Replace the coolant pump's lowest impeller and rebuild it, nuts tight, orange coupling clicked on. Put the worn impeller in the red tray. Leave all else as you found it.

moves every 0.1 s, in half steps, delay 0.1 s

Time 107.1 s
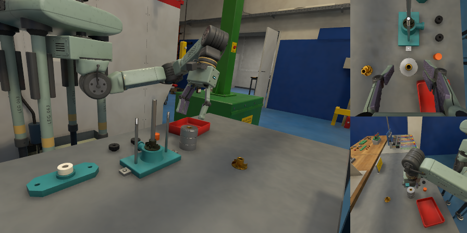C516 R517537399477594475427500568067e498514492

R458410453
R445426440e501440451
R435448432
R429466425
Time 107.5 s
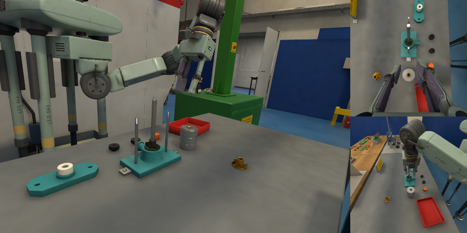C516 R508518390477594475427500568033e498501483

R435482427
R447496440
R459512455
R469530468
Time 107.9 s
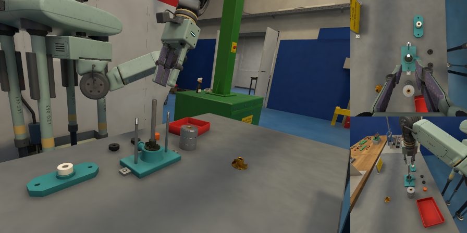C516 R495513376477594475427500568032e499494472

R482546481
R493554491
R499566497
R502580501
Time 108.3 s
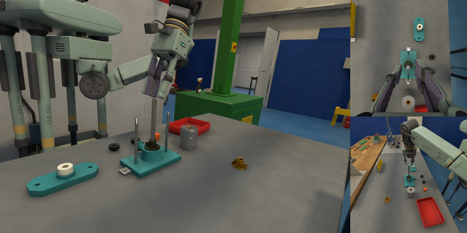C516 R490524371477594475427500568032e502499471

R502588501e508536518
R502592501
R500580500
R500560500
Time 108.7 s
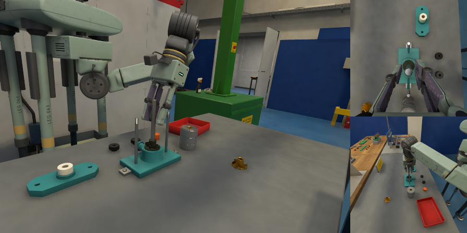C516 R490540371477594475427500568032e503505474

R500540500
R499530502
R500518500
hold
